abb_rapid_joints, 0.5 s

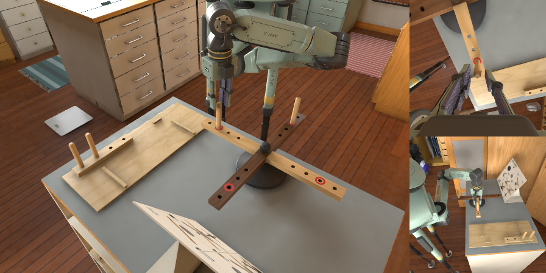R joints -69 108 54 124 53 107 65, 534 1 188, 1 0 -100, 74 -67 1, 30. Torso joints 578. Base. Camera 1224 161 685, -71 -22 -67, -27 96 -2
MoveAbsJ [-68.6,108.3,53.8,123.9,53.4,106.6,65.1], vmax, fine, tool0;
g_MoveTo 30.4;
Set_torso [577.6];
Set_base [0.0,0.0,0.0];

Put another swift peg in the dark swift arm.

MoveAbsJ [-56.4,116.1,57.7,113.6,52.1,105.0,61.8], vmax, fine, tool0;
Set_base [0.0,-0.1,0.0];
